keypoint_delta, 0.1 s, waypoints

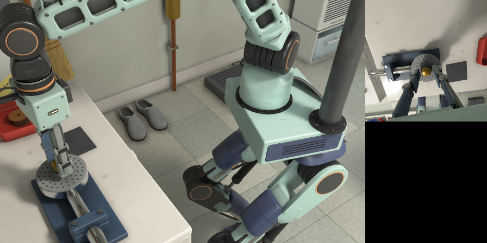R -243 579 551, 0 100 1, -65 -1 76, 40. Base. Camera 678, 0 66 75, 100 0 0

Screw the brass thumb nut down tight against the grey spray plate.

R500499501520500533480501466 B501500500
